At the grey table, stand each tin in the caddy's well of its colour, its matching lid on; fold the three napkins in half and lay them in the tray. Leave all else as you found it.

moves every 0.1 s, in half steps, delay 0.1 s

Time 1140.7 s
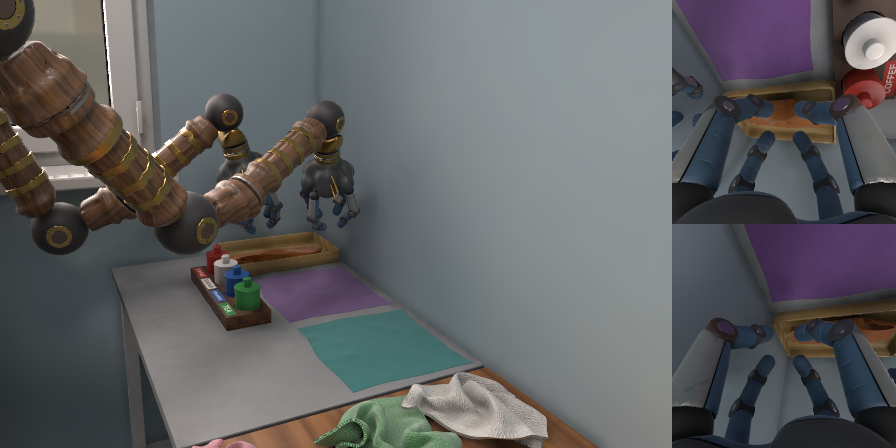C517 R500600591506591542417481552045t500468679i532500679m500532679r468500679e437573483 L457600584523593529448537423045t500532679i532500679m500468679r468500679e360593532

R520500443499518501500 L518498469503518503500
R520500443499518501500 L518500469503518503500
R520500443498518504500 L518500469501518501500
R522500441498516504500 L518500469501518501500
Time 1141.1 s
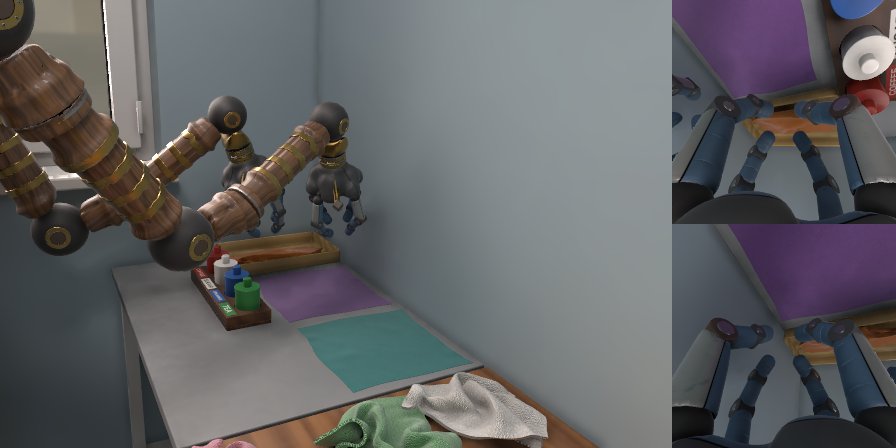C517 R504600580510591541424481562045t500468679i532500679m500532679r468500679e436577478 L461601578525593528439537431045t500532679i532500679m500468679r468500679e360593531

R520500443497516503500 L519500471503518503500
R520500443497518503500e493512487 L521500469503518503500
R520500443497520503500 L521500469501518501500
R517502443497518503500 L522502471501518501500
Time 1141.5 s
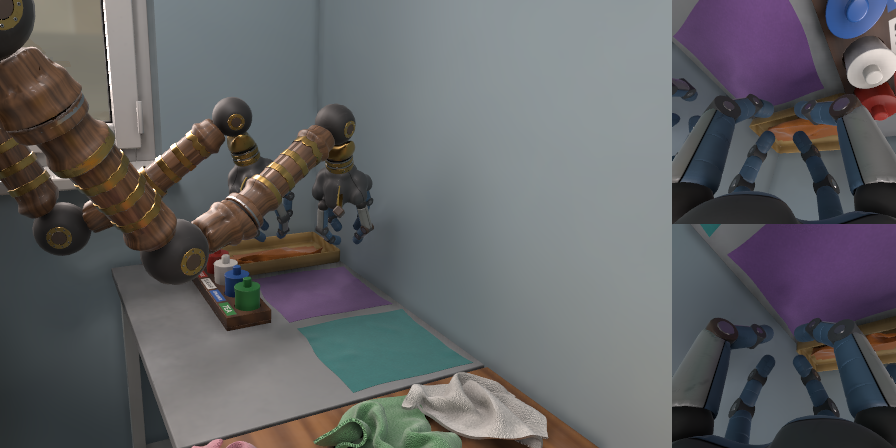C517 R510601566513592537436479574045t500468679i532500679m500532679r468500679e435582473 L466601570527593526428537442045t500532679i532500679m500468679r468500679e362592530

R517502443497518503500 L522502471501518501500
R517500443499520501500 L522502471501518501500
R517502443497520503500 L522500471500520503500
R517502443498518504500 L525502471500520503500
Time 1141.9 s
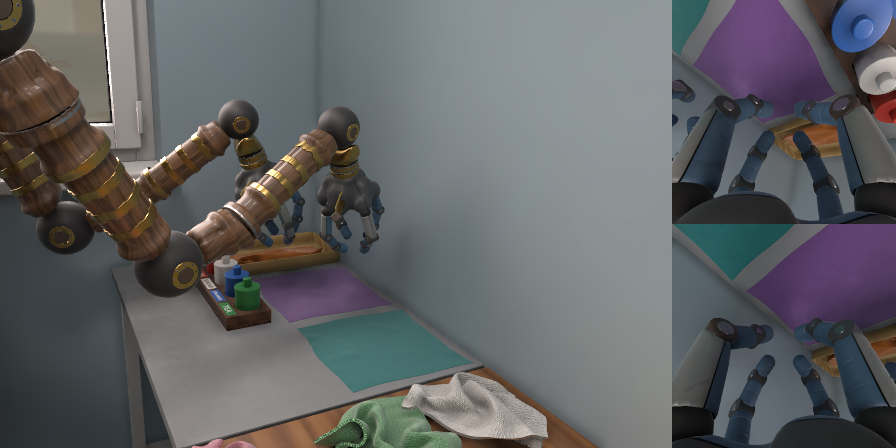C517 R514601554517592535446479582045t500468679i532500679m500532679r468500679e434585468 L471602565528593523420536452045t500532679i532500679m500468679r468500679e364591530

R517504443498520504500 L528504471500520503500
R516508441497520503500 L528506471500520503500
R516506444497520503500 L528506471500520506500
R516508444497520506500 L529506473500520506500
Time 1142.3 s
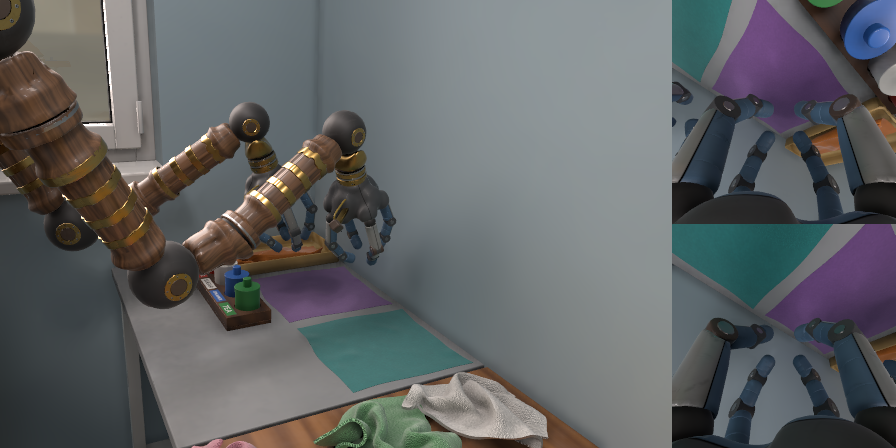C517 R518603541519593531460479589045t500468679i532500679m500532679r468500679e433587464 L478603558528594519413534465045t500532679i532500679m500468679r468500679e368589531

R514510442497520506500 L529510473500522506500
R514510442497522506500 L531510471501522507500
R516510444497522506500 L532510473501520507500
R514512445496520504500 L533512471500520506500
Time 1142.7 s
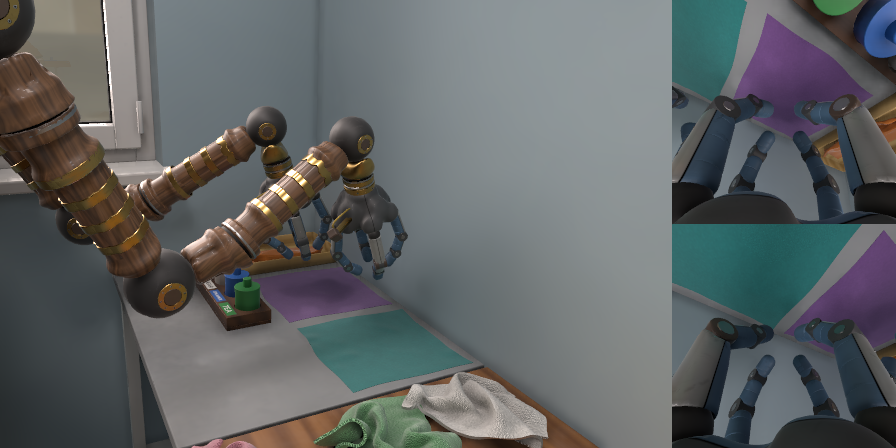C517 R523606526520595525478479595045t500468679i532500679m500532679r468500679e432589459 L486606551525596515406528482045t500532679i532500679m500468679r468500679e375585532

R514514445496520504500 L532514470500520506500
R514512445497520506500 L533512468503520506500
R514512445498520504500 L533512468503520506500
R513514447498520504500 L535514467501520504500
